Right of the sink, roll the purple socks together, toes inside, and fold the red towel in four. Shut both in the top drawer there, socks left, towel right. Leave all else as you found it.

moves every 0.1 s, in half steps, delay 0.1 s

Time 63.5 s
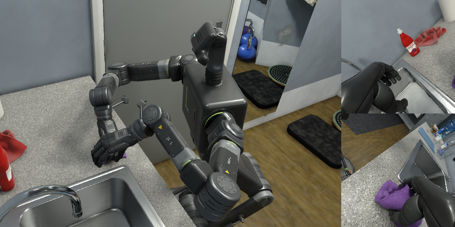C540 R464748484486599496559505419041t516522624i521578625m504578625r488577622l472578609e462719577 L468710440476597493593525527046t515484624i521423625m504423625r487422622l472420610e546678384

R511468492t499477501i500519501m500520501r499520502l500519497
R502448501t500468499i500524499m500526500r500525500l500523495
R499438506t500489500i500506499m500497499r500495498l500502499
R490434515500502500500t500505499i500492499m500491499r500495498l501489502
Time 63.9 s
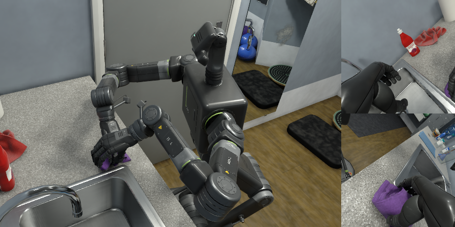C540 R467743480486599496562505421079t515502626i521596626m504595627r487593624l472594607e461716573 L468710440476597493593525527046t515484624i521423625m504423625r487422622l472420610e546678384

R479436527500504500500t500509500i500489500m500491499r500493499
R463444544498512499500t500506498i500491499m500495499r500496500l500491501
R449456556496522498500t500507499i500490500m500495500 L496498503
R433470568495536497500t500509500i500489500m500495500 L474498497501500498500
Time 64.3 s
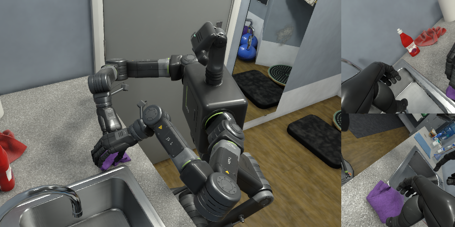C540 R463731485486599496559505419067t515505625i521588626m504586625r487585622l473583609e460710575 L468710440476597493593525527046t515484624i521423625m504423625r487422622l472420610e546678384

R426482574494544494500t500505500i500495500m500495500r500496500e513494582 L448498490500500496500
R422490573492550493500t500504500i500497500m500495500 L426500490501500494500
R420490573492552493500t500504500 L412502498501500494500
R420492573491554495500t500511499i500493499m500498499 L408504518502500496500e427484533
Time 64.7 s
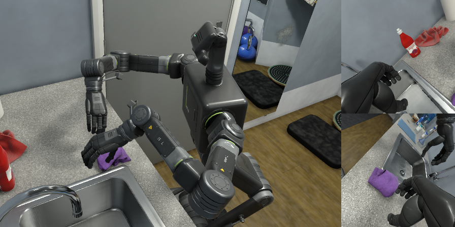C540 R448726499488599495533499406051t515513624i521579625m504579625r487579622l472580609e462709591 L458710439478597494594522527046t515484624i521423625m504423625r487422622l472420610e541677386

R421492575491554495500t500501500i500499500m500499500 L411506538502498496500e417480544
R422492576491554495500t500499500 L417510560e409484555
R421490575491554495500 L419514574501496498500e407486563
R422492573492552493500 L420514580
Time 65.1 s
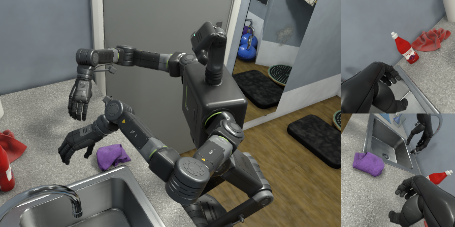C540 R432725514490599493495493400044t515518624i521576625m504577625r487578622l472580609e467709604 L440712445482598495594519528046t515484624i521423625m504423625r487422622l472420610e525674395

R422490573494552494500m500501500 L421512578501496498500
R422492572493552496500 L421516578
R427492567493550496500 L421516575501498498500
R439494558493542496500 L421518571501498498500e431510590
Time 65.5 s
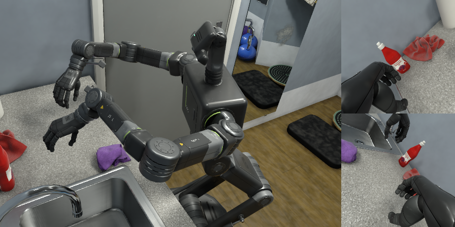C540 R415724529491599491459488410046t515516624i521577626m504577625r487578622l472580609e471708612 L423716461484599495594516530046t515484624i521423625m504423625r487422622l472420610e507673410

R451494544495534497500 L420522564501498498500e439510592
R473494524498520499500 L417530553501500498500
L413536539502502496500
L413544526503502495500
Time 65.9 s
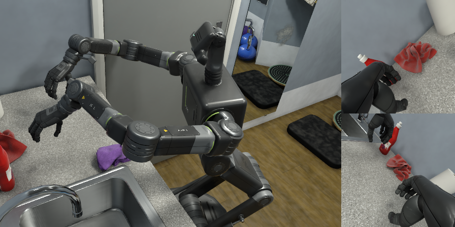C540 R405723539492599489438486423046t515516624i521577626m504578625r487578622l472580609e472708615 L406721475487599495594514531046t515484624i521423625m504423625r487422622l472420610e494676429

L414548517503504495500
L424542514502504496500
L441532509501504498500
L469516503
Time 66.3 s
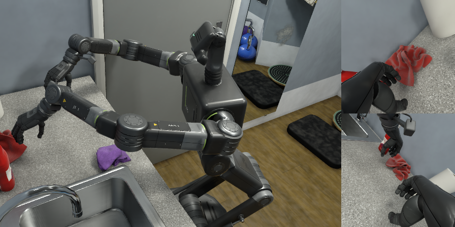C540 R405723538491599490438487423046t515516624i521577626m504578625r487578622l472580609e472708615 L389731480492600497595508529046t515484624i521423625m504423625r487422622l472420610e486686448

L490506497
hold
hold
hold
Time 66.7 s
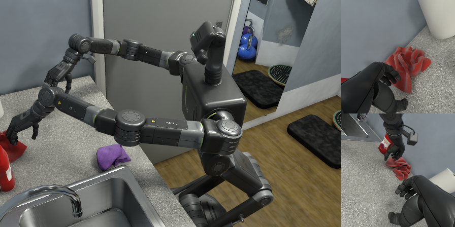C540 R405723539491599490438486423046t515516624i521577626m504578625r487578622l472580609e472707615 L385733481492600498596508528046t515484624i521423625m504423625r487422622l472420610e485689455

hold
hold
R502498496 L505496498
R503498495
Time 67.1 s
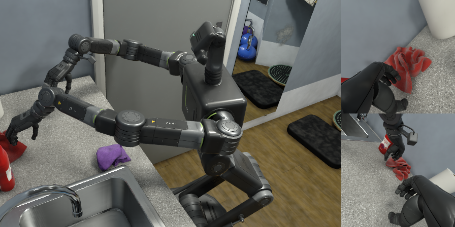C540 R405723538491599490438486423046t515516624i521577626m504578625r487578622l472580609e472708615 L384733481492600498596509528046t515484624i521423625m504423625r487422622l472420610e485689455

hold
L504496497
hold
hold
L501516498
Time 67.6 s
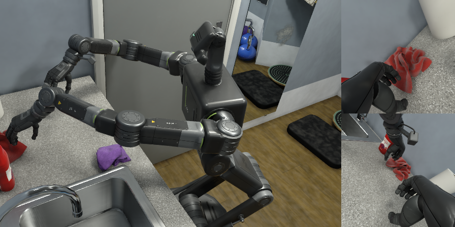C540 R405723538491599490438486423046t515516624i521577626m504578625r487578622l472580609e472708614 L385733481492600498595509528046t515484624i521423625m504423625r487422622l472420610e485689455

L498536499
L496554498
L495554497
L496550498
